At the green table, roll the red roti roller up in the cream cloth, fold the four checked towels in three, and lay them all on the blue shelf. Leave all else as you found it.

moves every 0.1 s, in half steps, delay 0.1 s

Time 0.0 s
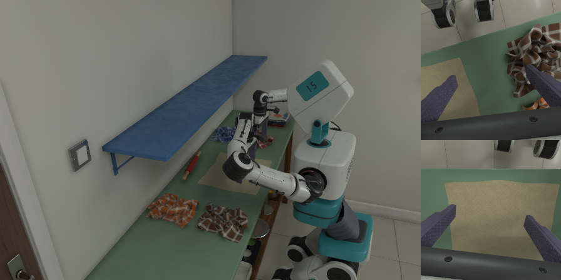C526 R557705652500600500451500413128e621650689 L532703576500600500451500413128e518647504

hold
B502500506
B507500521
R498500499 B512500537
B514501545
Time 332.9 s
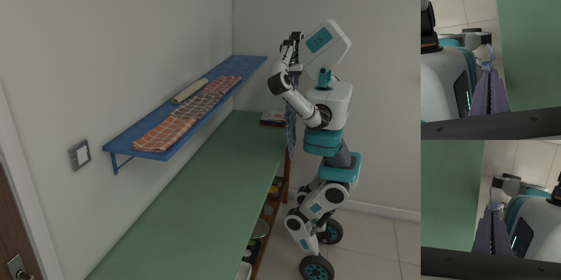C526 R621649733506600497593494464003e660608791 L598649677506600499407506536003e571608611

hold
hold
hold
hold
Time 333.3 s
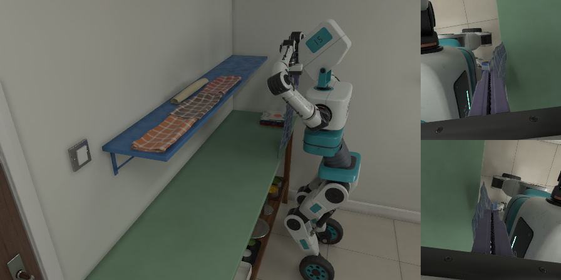C526 R621649733506600497593494464003e659608791 L598649677506600499407506536003e571608611

hold
hold
hold
hold
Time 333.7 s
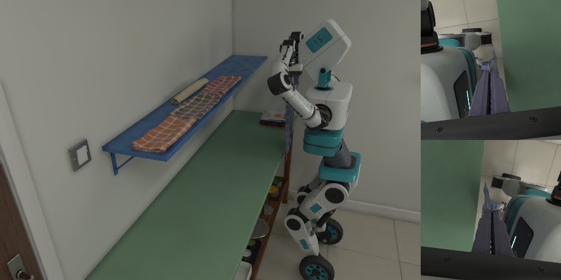C526 R621649733506600497593494464003e659608791 L598649677506600499407506536003e571608611

hold
hold
hold
hold
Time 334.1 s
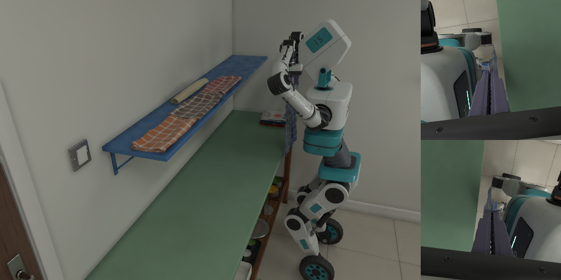C526 R621649733506600497593494464003e659608791 L598649677506600499407506536003e571608611

hold
hold
hold
hold
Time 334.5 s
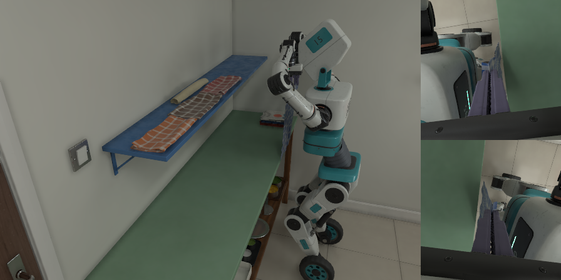C526 R621649733506600497593494464003e659608791 L598649677506600499407506536003e571608611

hold
hold
hold
hold
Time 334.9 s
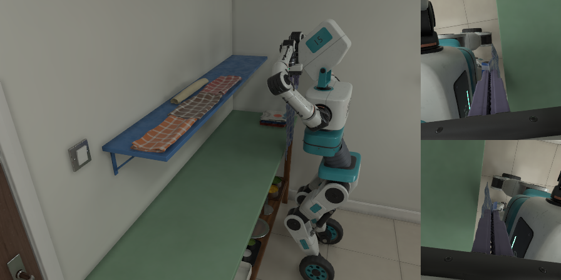C526 R621649733506600497593494464003e659608791 L598649677506600499407506536003e571608611

hold
hold
hold
hold
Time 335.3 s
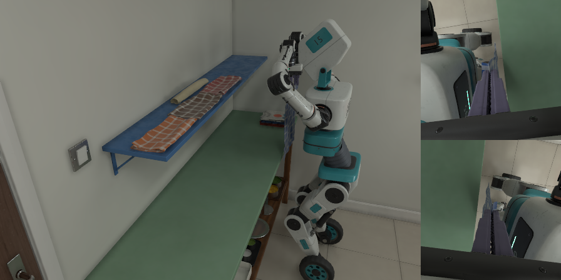C526 R621649733506600497593494464003e659608791 L598649677506600499407506536003e571608611

hold
hold
hold
hold
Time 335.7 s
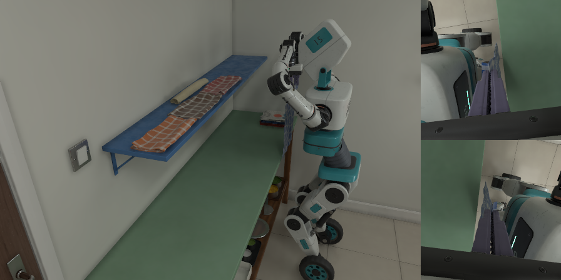C526 R621649733506600497593494464003e659608791 L598649677506600499407506536003e571608611

hold
hold
hold
hold
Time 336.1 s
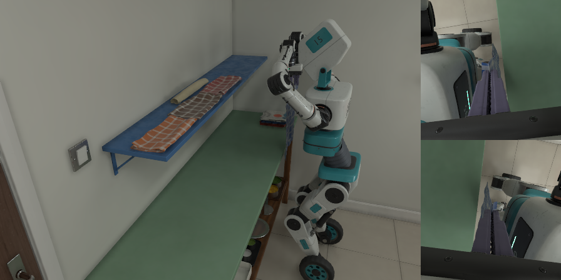C526 R621649733506600497593494464003e659608791 L598649677506600499407506536003e571608611

hold
hold
hold
hold
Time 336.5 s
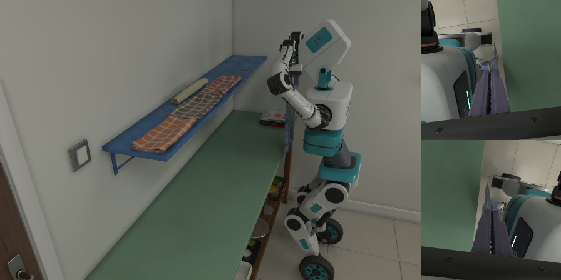C526 R621649733506600497593494464003e659608791 L598649677506600499407506536003e571608611

hold
hold
hold
hold
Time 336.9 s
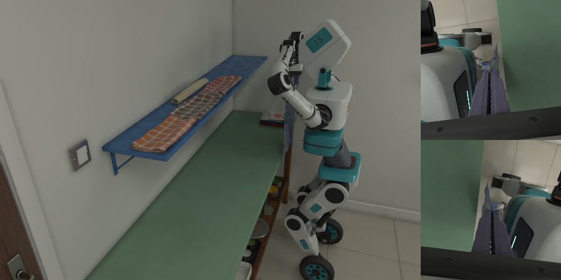C526 R621649733506600497593494464003e659608791 L598649677506600499407506536003e571608611

hold
hold
hold
hold
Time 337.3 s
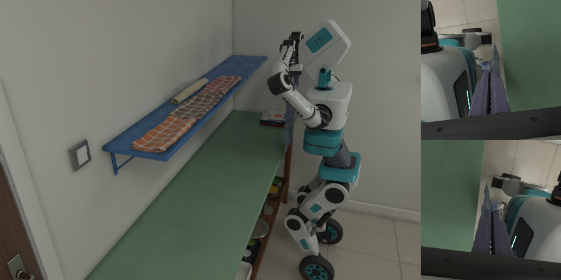C526 R621649733506600497593494464003e659608791 L598649677506600499407506536003e571608611

hold
hold
hold
hold
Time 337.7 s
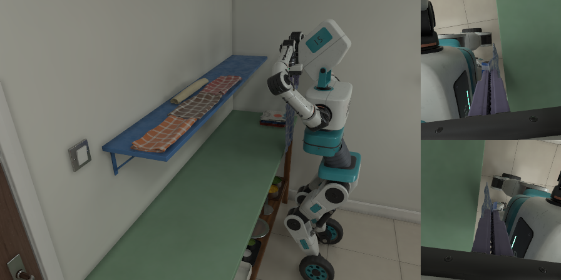C526 R621649733506600497593494464003e659608791 L598649677506600499407506536003e571608611

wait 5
R498522504 L501520498
R499542502e501506507 L501540498497500503500
R499554502504500502500 L500556500498498506500
R497560503505500504500 L497564501498498506500e493508495
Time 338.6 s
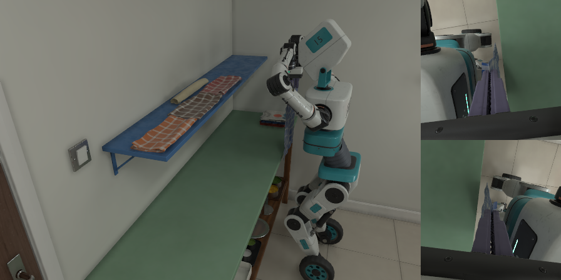C526 R621655733506600498593494464003e660609792 L599654676505600498407505536003e570609610

R486564507505500509500 L486564503501500509500
R473564512505502513500 L473562508503500512500
R455560518506502516500 L454560515506500518500
R440556524507500518500e492514509 L439556522507500520500
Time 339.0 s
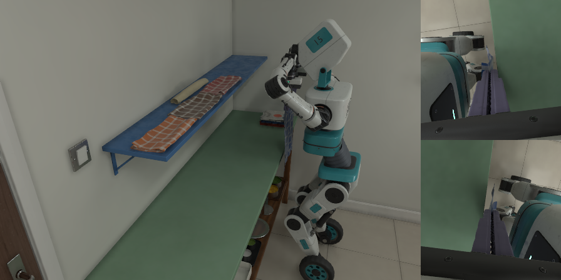C526 R617668734498600501593502464003e659612795 L595668678498600500406498535003e568612609

R434554527509500519500e491512507 L435552525507500520500
R437550525507500518500e486514507 L436550523506500518500
R439546526506500516500e483516508 L439546522506500516500
R439544526505500515500e482518506 L439544522505502515500
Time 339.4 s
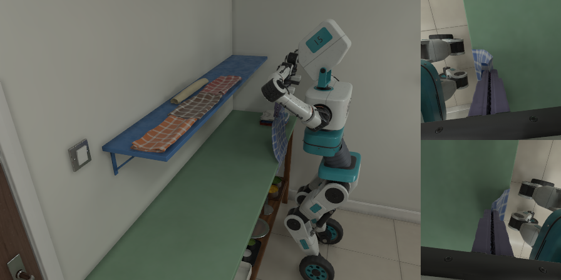C526 R603679739486599506592516464003e656615796 L582679683485599505408484535003e565615610

R437544525505500513500e481518505 L436544523505500515500
R437542525505500513500e477518503 L433542524503500512500
R434540527505500513500e475518502 L434540522503500512500
R434540527506500511500e475518502 L436540523503500512500
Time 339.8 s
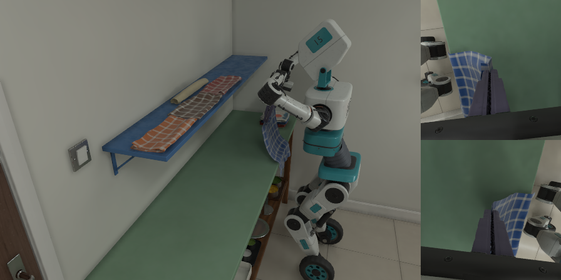C526 R590687744477597510590525465003e652619797 L568687688476597508410475534003e561620611

R437542525504500510500e474520500 L436542523504500510500
R437542525504500510500e476520501 L434542522504500510500
R437542525504500510500e474520500 L436542523504500510500
R439544526504500510500 L438544524502500510500
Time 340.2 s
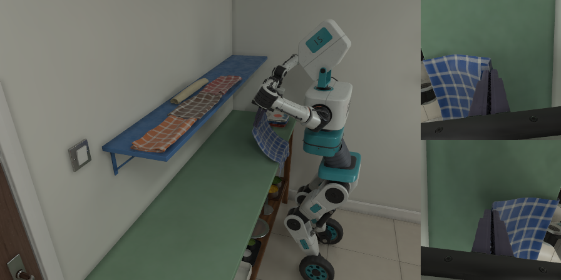C526 R577696749470595512588532466003e646623797 L555696693469595511411467533003e558624613

R440546524505500509500 L439544522502502510500e487518516
R442546525503502508500 L439546522502502510500
R442546525502502510500 L441546521502500510500
R442546525504500510500 L440546523502500510500
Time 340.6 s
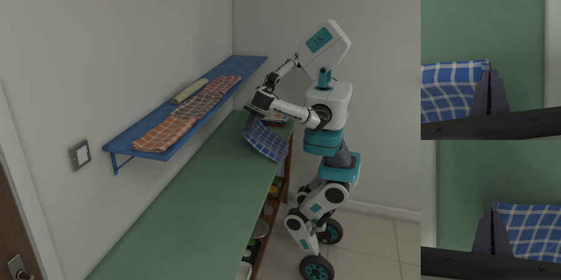C526 R564705754465593514586538466003e640628797 L542705698464592513414462533003e555629616

R442548525 L440546523503500508500
R442546523502500505500e468526489 L441546521503500508500
R442546523502500505500e469524487 L441546521
R442546525 L441546521
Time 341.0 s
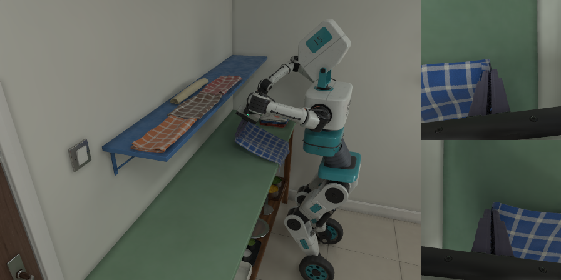C526 R551715759461591516585542467003e634634796 L530715703460590514415457532003e551635620

R442546525 L439546520e489524526
R442546525 L439546520
R442544525 L441544521
R442544525 L441544521
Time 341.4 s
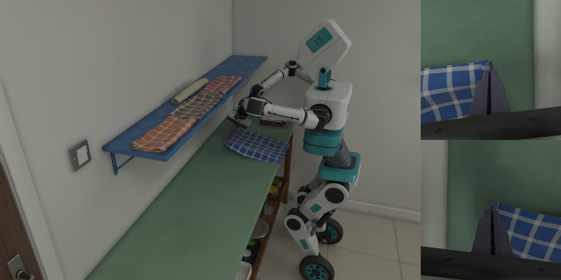C526 R539724764461591516584542467003e626640793 L517724708459590515415457532003e549640626

R442544525 L439544522
R442542525 L440542523
R447538523e472534475 L444536520
R455532520e474526474 L452532516
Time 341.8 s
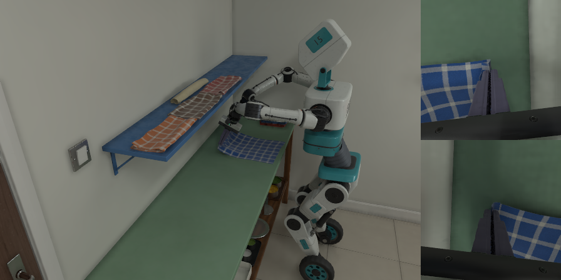C526 R526733769461591516584542467003e619649789 L505733713460590514415457532003e547648632

R463524517 L462526512
R472518514 L472518510
R485510511 L484510506
hold
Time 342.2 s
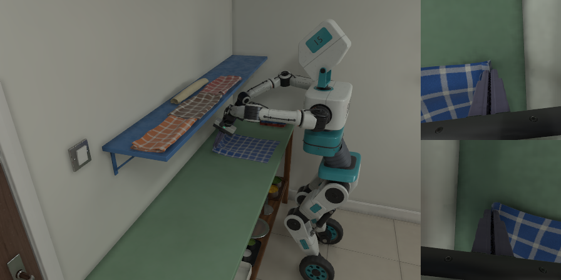C526 R519737772461591516584542467003e615655784 L498737716459590515416457532003e547653637

hold
hold
hold
hold
R504488500499500497500 L503488497499500497500e502486501
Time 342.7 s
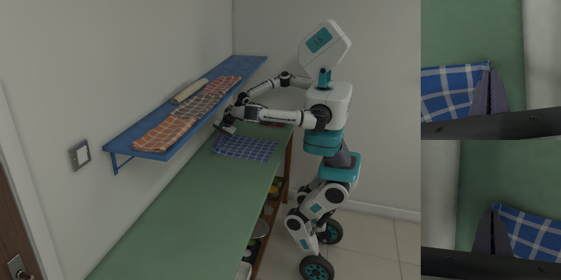C526 R519737772460590516584543467003e614655784 L498738716459590515416456532003e547653638

R510474498497500492500 L509474493497502492500
R516464494497500488500 L517464492495502487500
R521464492495500485500 L521462492494500484500
R528468490494500484500 L524468490494500482500
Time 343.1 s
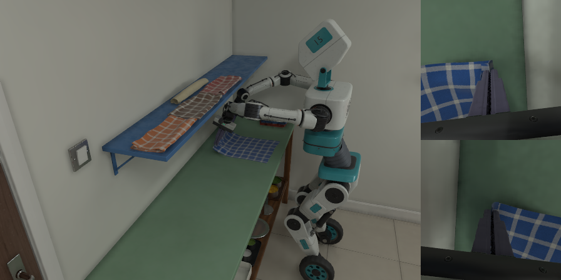C526 R522732771466593514587537466003e615653783 L500732714466593513413463534003e547650637

R535476489494500484500 L524476490494500482500
R542482483494500482500 L523482488494500484500
R549486482494500482500 L524486490492500483500
R552488481494500482500e508482506 L524488489492500483500
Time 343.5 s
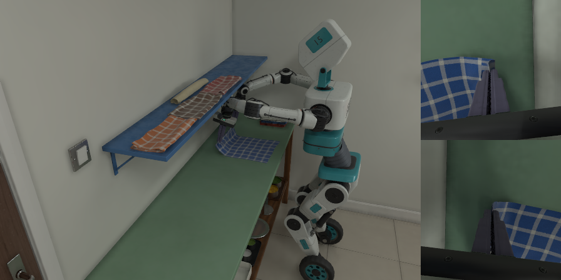C526 R530727767477597509590524465003e615650784 L506727712477597509410476535003e547648637

R554492480495500481500 L528492490493500482500
R554498480494500478500 L530496486493500480500
R552504481492500477500 L532504485492500479500
R549516482490500472500 L539514484489500476500
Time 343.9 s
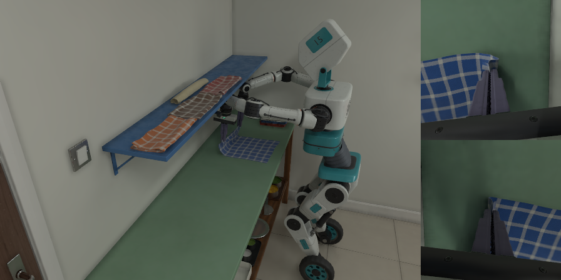C526 R541725763491599504593510464003e617648785 L512725710492600504407491536003e547648639

R549526482489500469500 L545526480488500471500e500514522
R543534481490500472500 L541534480488500473500e500522520
R536536483491500475500 L536536483490500476500e498528521
R527536488493500480500 L527538488493500482500
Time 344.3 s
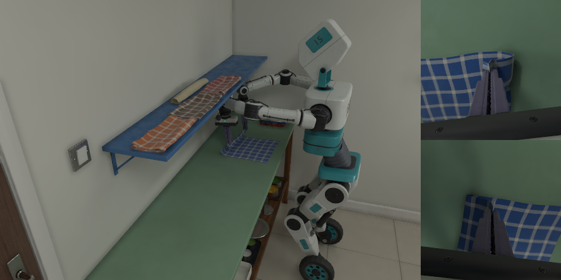C526 R550731758511599496593488464003e615652783 L521731706511599496408512536003e547652642

R521534492495500485500 L519536491493500486500
R513528495498500490500 L513528495496500490500
R508524497499500493500 L508522497497500492500
R504522500498500495500 L503522497
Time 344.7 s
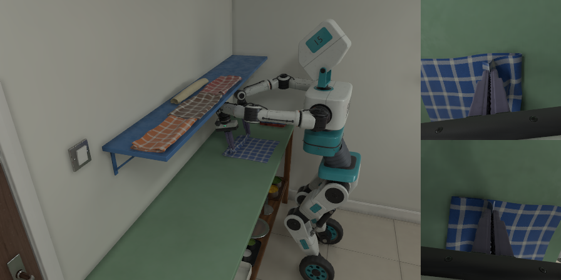C526 R554738756521597492591478465003e612658780 L525738704522597492409523535003e547658646

R502522501498500495500 L501522498497500497500
R497518501501500498500 L498520499498500499500
R497516503503500503500e500498500 L495516502500500504500
R496514505505500509500 L493514501502500510500
